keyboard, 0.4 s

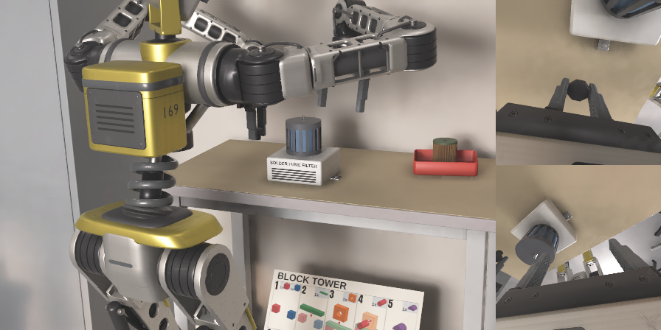R 200 335 1697, -13 98 -12, 68 0 -73, 104. L 6 435 1866, 0 100 0, -53 0 -85, 34. Base. Camera 1373, -1 27 96, 100 4 0

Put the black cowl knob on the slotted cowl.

R> d76 f9 s54 L> d42 r63 s40 q3 x15
